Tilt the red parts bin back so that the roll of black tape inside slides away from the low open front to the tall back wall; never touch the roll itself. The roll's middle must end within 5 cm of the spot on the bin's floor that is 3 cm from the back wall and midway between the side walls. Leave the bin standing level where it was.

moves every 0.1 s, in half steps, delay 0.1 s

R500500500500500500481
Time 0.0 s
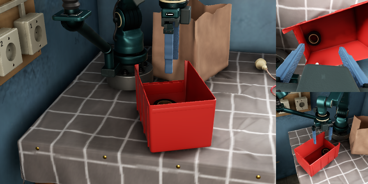C526 R518587471500600500477500403080

R496502524500488488500
R491504563501470468500
R488512594500452452483
R491524604496446443500
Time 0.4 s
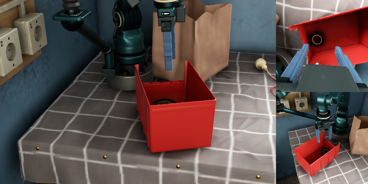C526 R517587477510600501487502401047

R498536595493448445500
R501530564493464459500
R503516534496480479500
hold
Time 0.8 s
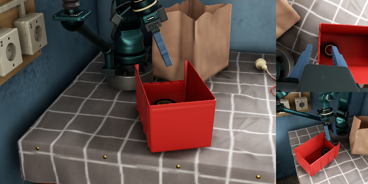C526 R517592491538592503514497401044

hold
hold
hold
R503520501500500500497
R508540502500500500494
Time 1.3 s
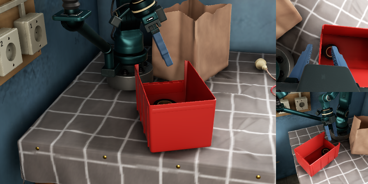C526 R517592492538592503515497401044

R517564503
R521578503500500500497
R521580503
R517572503
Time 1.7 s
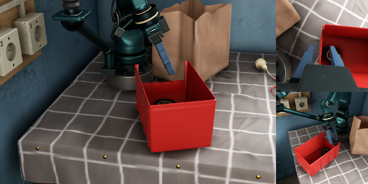C526 R519601492539592504515498401035

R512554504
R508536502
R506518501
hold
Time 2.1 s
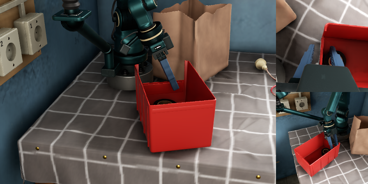C526 R522612492539592504515497401035

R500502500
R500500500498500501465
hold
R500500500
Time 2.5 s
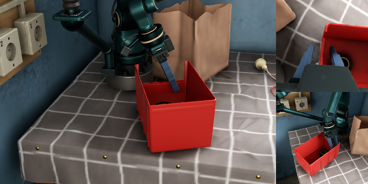C526 R522613492539592503515497401033

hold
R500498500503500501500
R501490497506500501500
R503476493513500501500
